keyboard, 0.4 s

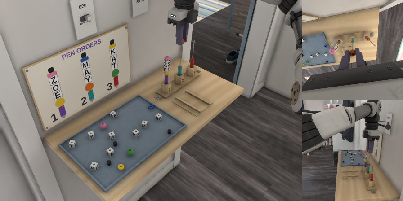R 104 477 889, 0 100 0, 65 0 76, 18. Camera 670, 0 65 76, 100 1 0

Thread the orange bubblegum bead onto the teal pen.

> d1 f27 s1 x18
